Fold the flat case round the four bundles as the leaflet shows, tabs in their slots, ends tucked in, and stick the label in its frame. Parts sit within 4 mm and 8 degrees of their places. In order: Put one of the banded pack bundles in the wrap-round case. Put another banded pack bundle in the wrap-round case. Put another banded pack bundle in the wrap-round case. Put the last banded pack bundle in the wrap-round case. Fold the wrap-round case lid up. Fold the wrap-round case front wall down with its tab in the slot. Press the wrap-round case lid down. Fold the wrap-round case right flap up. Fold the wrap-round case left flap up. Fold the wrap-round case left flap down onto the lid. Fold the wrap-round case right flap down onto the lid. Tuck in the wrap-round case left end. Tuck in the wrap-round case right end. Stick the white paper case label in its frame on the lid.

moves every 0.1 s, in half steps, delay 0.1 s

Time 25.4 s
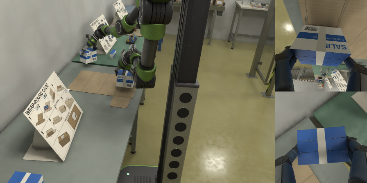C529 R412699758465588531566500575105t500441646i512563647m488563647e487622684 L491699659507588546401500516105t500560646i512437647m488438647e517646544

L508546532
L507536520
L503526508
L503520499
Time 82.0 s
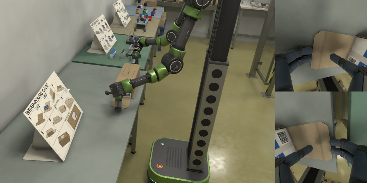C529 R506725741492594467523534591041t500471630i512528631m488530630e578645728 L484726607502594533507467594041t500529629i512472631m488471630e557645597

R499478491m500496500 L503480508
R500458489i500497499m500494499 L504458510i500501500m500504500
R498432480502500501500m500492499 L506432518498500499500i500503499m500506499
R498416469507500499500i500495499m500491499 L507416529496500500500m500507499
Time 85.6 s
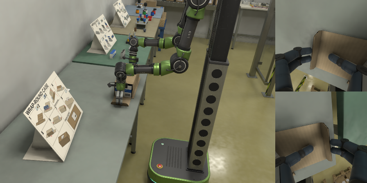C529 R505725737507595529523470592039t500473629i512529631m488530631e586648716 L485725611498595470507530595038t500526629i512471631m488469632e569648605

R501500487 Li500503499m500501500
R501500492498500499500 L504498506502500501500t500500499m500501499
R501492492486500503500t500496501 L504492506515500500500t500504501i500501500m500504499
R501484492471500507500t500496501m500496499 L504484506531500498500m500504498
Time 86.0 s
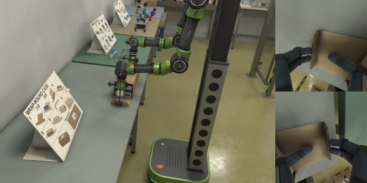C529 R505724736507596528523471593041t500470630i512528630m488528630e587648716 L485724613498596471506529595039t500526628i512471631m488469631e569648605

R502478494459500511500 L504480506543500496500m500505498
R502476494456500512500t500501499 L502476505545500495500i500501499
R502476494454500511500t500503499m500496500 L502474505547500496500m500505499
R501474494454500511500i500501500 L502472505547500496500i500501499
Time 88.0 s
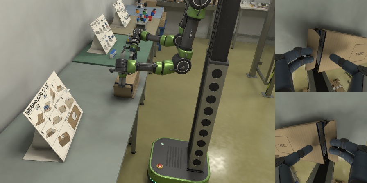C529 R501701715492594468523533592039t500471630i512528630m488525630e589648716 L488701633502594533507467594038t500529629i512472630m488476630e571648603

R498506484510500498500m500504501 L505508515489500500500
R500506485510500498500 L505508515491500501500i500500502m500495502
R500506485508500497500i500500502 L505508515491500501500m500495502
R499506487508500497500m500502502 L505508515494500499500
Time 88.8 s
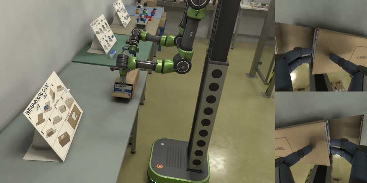C529 R500702711495597477524524594041t500471630i512528632m488530632e590648715 L489702638502597524507476597041t500529629i512471632m488470632e573648604

R502482494488500503500m500498499 L504482506513500499500
R504474502481500505500 L503472497520500498500m500502499
R513476521480500507500m500498499 L506476476522500499500
R523490538482500506500 L510490456518500499500
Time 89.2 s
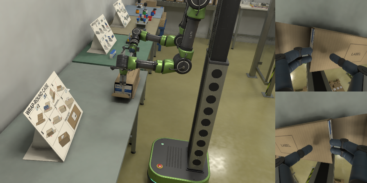C529 R501698710492594468523533592040t500471630i512528631m488528631e590648715 L489698638502594533507467594040t500529629i512472631m488471631e573648604

R534512538488500503500 L520514454512500498500
R536530524 L526530465
R524532499503500499500 L523532492497500501500
R511524479510500498500 L517524516491500501500
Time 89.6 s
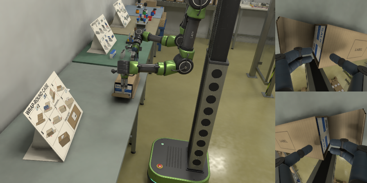C529 R505701715491592463522538590040t500471630i512528631m488528631e592648715 L492701632503592538507462592040t500529629i512472631m488472631e575648603

R502512470 L510512528491500501500
R497504471 L507504529
R498504473 L507504525
R499504478503500499500 L507504520
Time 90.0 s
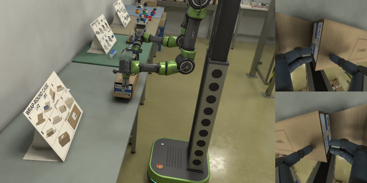C529 R505703710491594467523535591039t500472629i512528631m488528631e594648714 L494703637502594535507465594039t500528628i512472631m488472631e577648604

R500506485507500499500t500498501 L503506514493500501500t500502502
R501508492512500497500 L503508508488500502500
R501508498512500497500 L502508501487500501500
R503506503t500496502 L502508496t500504503
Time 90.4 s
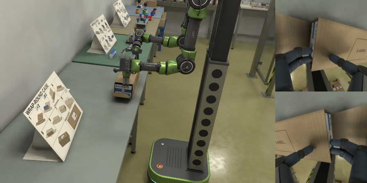C529 R505703709492595470523531592038t500473628i512528631m488528631e595648714 L494703638502595531507468595038t500527628i512472631m488472631e577648604

R505494515496500500500t500496503 L500494485503500499500t500504503
R506476526484500502500 L498476473514500497500t500504503
R508450543t500498502 L495452456
R510432552497500501500t500501500 L492432447504500500500t500499500
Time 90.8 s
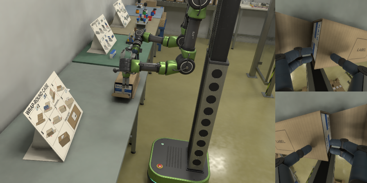C529 R506700713492594466523535591042t500469631i512528631m488528631e594648714 L493699634503594535506465593042t500531631i512472631m488472631e577648604

R511444541t500502499 L496446457497500501500t500498499
L501470477
Lt500499499
R501498503
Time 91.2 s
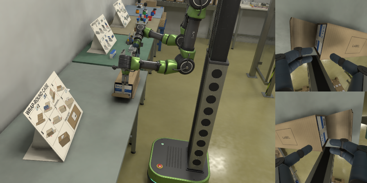C529 R507693718491594467523534591040t500470630i512528631m488528631e593648715 L493693629502594534507466594041t500530630i512472631m488472631e576648604

hold
hold
hold
R499506528 L488506473
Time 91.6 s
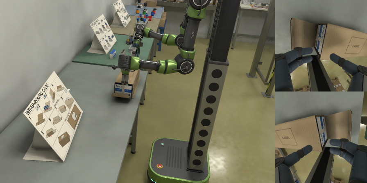C529 R506693718492594467523534591040t500470630i512528631m488528631e593648715 L492693629502594534507466594040t500529630i512472631m488472631e576648604

R495512557 L474512448
R491518579 L461518427
R490524580 L460522425
R494540560 L472540443
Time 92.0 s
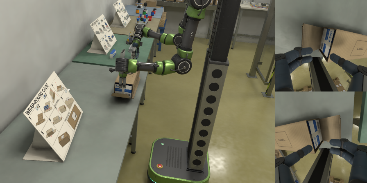C529 R505695729492594467523534591040t500471630i512528631m488528631e588648719 L487695619502594535507465594040t500529630i512472631m488472631e569648602

R500558537 L488558467498502499500
R504572517 L498572484
R505576513 L501576487
R508578523 L499576476
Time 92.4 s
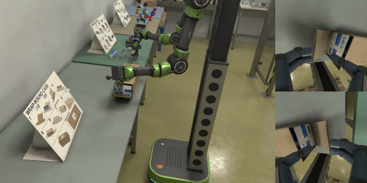C529 R505707734492594467523534591040t500471630i512528631m488528631e584647722 L485707614503594534507466594040t500529630i512472631m488472631e565647600

R507576535 L496576464
R506574537 L495576461
R506570531 L495572470
R503556512 L501556487
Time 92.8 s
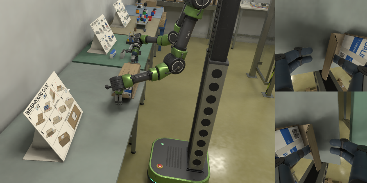C529 R505718739492594467523534591040t500471630i512528631m488528631e581646725 L484718609503594534507466594040t500529630i512472631m488472631e561646598

R502540494504500500500 L505538504497500501500
R502522486517500496500 L506522511484500502500
R502512486529500493500 L505512513468500504500
R501506492541500491500 L502506510459500504500
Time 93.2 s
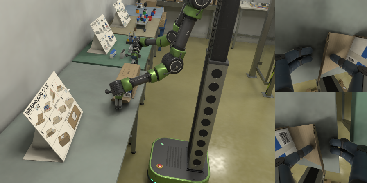C529 R506726739494596474524527593040t500471630i512528631m488528631e580646725 L484726609503596527507473596040t500529630i512472631m488472631e560646599

R501504494543500490500 L502504505455500505500
R502506496546500489500 L501504503455500505500
R501504498546500489500 L501504503453500504500
R501500498546500489500 L503500503455500505500
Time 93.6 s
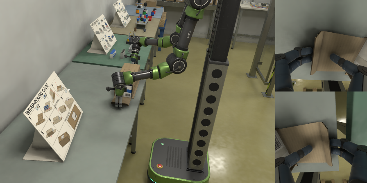C529 R506727739500600500524500597040t500471630i512528631m488528631e584647719 L484727609501600500508500600040t500529630i512472631m488472631e565647602

R500494496543500490500 L503496503456500505500
R501494494539502490500 L504494506461500505500
R500494489532502492500 L504494510466500503500
R499496487524500495500t500500501 L503496512475500502500
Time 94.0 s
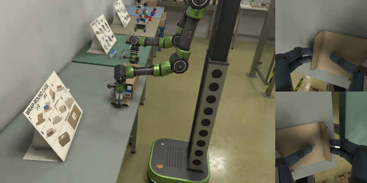C529 R506725739506597523524476594039t500472629i512528631m488528631e586647716 L484725610498597476507524597040t500528629i512472631m488471631e568648604

R498496484515500495500 L505496515484500502500m500501499
R498496484m500499499 L505496515491500501500
R500496485504500500500t500497501 L505498515t500503501m500502499
R500498489 L504498510
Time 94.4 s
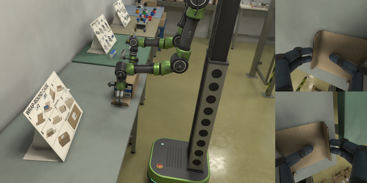C529 R505725736508595530524469592039t500473629i512528631m488530631e587648715 L485725612498595469507531595039t500528629i512472631m488471631e569648605

R501498492498500499500t500497501 L504498506503500499500t500503501
R501492494483500504500m500497499 L502490505516500498500i500500499
R501484494469500506500 L502484505531500498500t500503501m500503498
R501478494460500511500t500498501 L502478505541500496500t500501500
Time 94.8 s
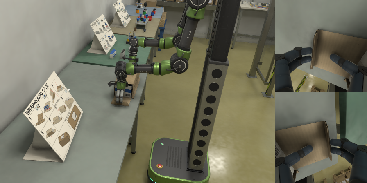C529 R505724735506597523524476594041t500470630i512528631m488529631e587648716 L485724613498597476507524597042t500530630i512472630m488471631e569648604

R502476494456500512500t500499500m500497499 L505476504545500495500t500499500m500503499
R502474494456500512500t500501500m500496499 L502474505547500496500
R501472494454500511500 L502474505547498496500m500503500
R501470494454500511500 L502470505547500496500
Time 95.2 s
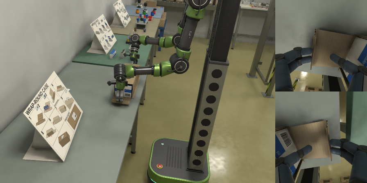C529 R505719734499600497525503597041t500470630i512528631m488529631e587647718 L485719615501600504508496600041t500529630i512472630m488471630e568648603

R499466491453500513500 L503466508545500497500
R499458487456500512500m500496499 L503458514545500497500
R498450480460500511500 L505450519543500496500m500504500
R497446471463500510500m500495499 L507446529538500497500
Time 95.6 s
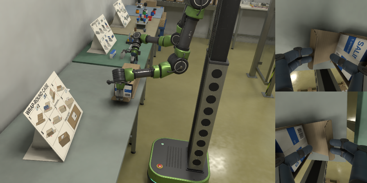C529 R504714732493596474524527593041t500471630i512528631m488529630e585647720 L485714617502596527507473596041t500529630i512472630m488471630e566647602

R496446464468500508500 L509448536532500496500
R495452456475500507500 L510452543525500498500m500504500
R494460454483500504500 L511458546518500499500m500503500
R494468452493500501500m500499501 L511468546507500499500
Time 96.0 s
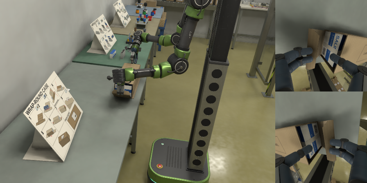C529 R503704724489589457522545587039t500471630i512528631m488525629e586647720 L487704624503589545507455589039t500529630i512472630m488474630e567647601

R495478455503500499500m500500501 L509478545496500500500
R495488456512500497500m500501501 L508488543487500501500m500500501
R495496461519500495500m500502501 L508494538480498502500m500499501
R496500472517500496500m500503501 L506498526484498502500i500500501m500498501
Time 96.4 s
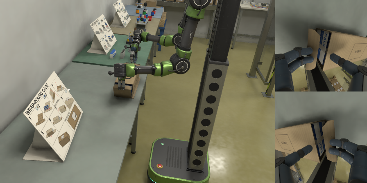C529 R502701718489591460522542588038t500471630i512528630m488525630e588648718 L488701630503591541507459591039t500529630i512472630m488475630e569648602

R500502485 Lm500497501
Rm500503502
Rm500503502 Lm500497501
Rm500504502 Lm500496502
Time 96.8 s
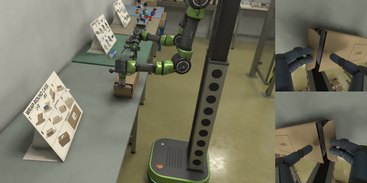C529 R502700716491593465523536591039t500471630i512528630m488526630e590648716 L488700633503593536507464593039t500529630i512472630m488474630e571648603

Li500500501
Lm500496502
Li500500501
hold
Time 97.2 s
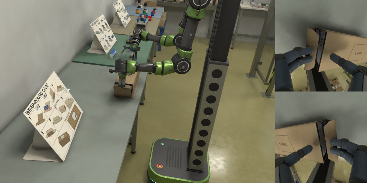C529 R502700716491593465523536591040t500471630i512528631m488528630e590648716 L488700633502593536507464593040t500529630i512472631m488472630e571648603

hold
R501506494505500498500 L504508506494500499500
R500510489512500497500 L504510510488500502500
R499510487515500495500m500502502 L505510513484500502500
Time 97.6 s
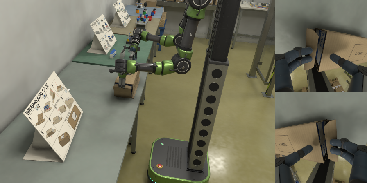C529 R501701715492594468523533592040t500471630i512528631m488528630e590648716 L488701633502594533507467594041t500529630i512472631m488472630e571648603

R500510485515500495500 L505510513485500500500
R500510485512502497500 L505510515487500501500
R499508482512502497500 L506508518489500500500
R500506480 L506508518491500501500i500501501
